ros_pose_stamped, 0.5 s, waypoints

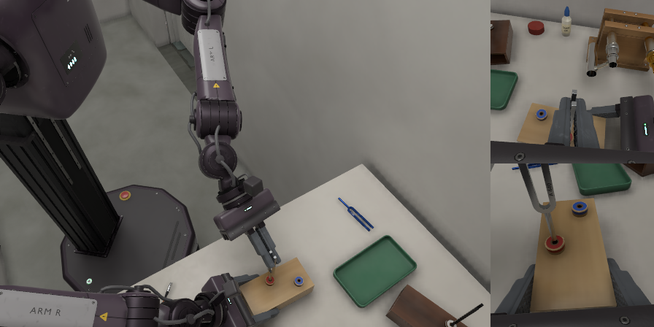R 564 -327 25, 66 50 -57, 60 -80 0, 70. L 573 -298 150, 58 -59 -57, -71 -71 0, 4. Camera 579 -592 821, -11 60 -79, 99 16 -1
right_pose: {position: {x: 0.5639, y: -0.3265, z: 0.0245}, orientation: {x: -0.839, y: -0.283, z: -0.440, w: 0.147}}
right_gripper: {position: 0.0697}
left_pose: {position: {x: 0.5735, y: -0.2979, z: 0.1496}, orientation: {x: 0.818, y: -0.339, z: 0.429, w: 0.180}}
left_gripper: {position: 0.0037}

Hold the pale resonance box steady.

right_pose: {position: {x: 0.5640, y: -0.3266, z: 0.0244}, orientation: {x: -0.839, y: -0.283, z: -0.440, w: 0.148}}
right_gripper: {position: 0.0579}
left_pose: {position: {x: 0.5739, y: -0.2968, z: 0.1430}, orientation: {x: 0.818, y: -0.339, z: 0.429, w: 0.181}}
left_gripper: {position: 0.0000}
